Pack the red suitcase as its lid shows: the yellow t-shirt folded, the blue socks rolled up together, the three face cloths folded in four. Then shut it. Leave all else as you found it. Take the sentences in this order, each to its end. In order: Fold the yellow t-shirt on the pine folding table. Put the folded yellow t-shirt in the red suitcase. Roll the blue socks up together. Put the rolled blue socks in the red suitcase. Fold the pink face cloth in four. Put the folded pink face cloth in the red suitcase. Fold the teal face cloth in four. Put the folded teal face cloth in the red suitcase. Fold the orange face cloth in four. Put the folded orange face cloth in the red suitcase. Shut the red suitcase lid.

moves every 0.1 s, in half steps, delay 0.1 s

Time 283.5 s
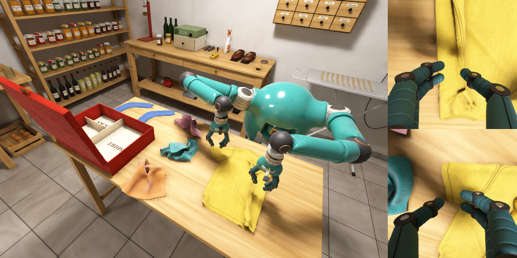C538 R538658421501600500600499500026t500478646i512521647m488521647e497602483 L579655363500600500413500550026t500522646i512479647m488479646e652610370

R521498470500490500500 L540500481500490500500 B500500478
R521498468499490502500 L542500482500490500500 B500500477
R522500466498490499500e503500455 L542500482501490498500 B500500476
R524502467500490500500 L542500482501490498500 B500500476
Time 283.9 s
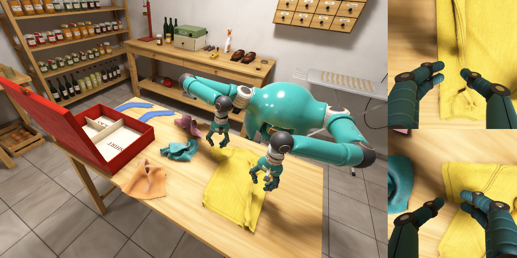C538 R538657420500600500600500500026t500478646i512521647m488521647e496604482 L579655363500600500413500550026t500522646i512479647m488479646e653610366

R524500467500492500500 L542500480500490500500 B501500476
R524500467500490500500 L544500481500490500500 B501500475
R523500464500490500500 L542500480500490500500 B500500475
R522500466500490500500 L542500480500490500500 B500500475
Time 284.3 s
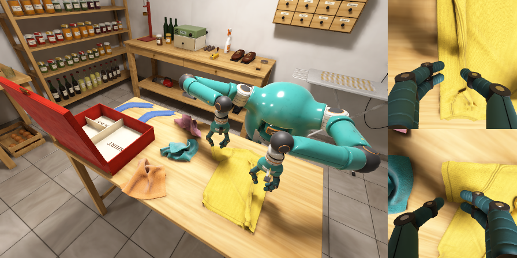C538 R538658420500600500600500500026t500478646i512521647m488521647e496605482 L579655363500600500413500550026t500522646i512479647m488479646e653611361

R524500467500490500500 L544500481500490500500 B500499475
R525500465500490500500 L544500481503490499500 B500499475
R523500464498490499500 L542500480503490499500 B500500475
R524500467498490499500 L544500481500490500500 B500500475
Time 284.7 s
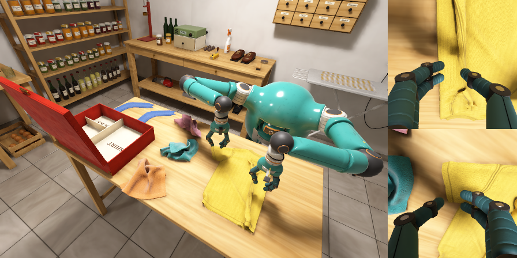C538 R538658420501600500600499500026t500478646i512521647m488521647e497606482 L579655363500600501413500549026t500522646i512479647m488479646e652611357

R524500467500490500500 L544500481498490499500 B500500475
R524500467500490500500 L542500482500490500500 B501500476
R522500466500490500500 L542500482500492500500 B501500476
R522500466499490502500e510498460 L542500480500492500500 B500500477
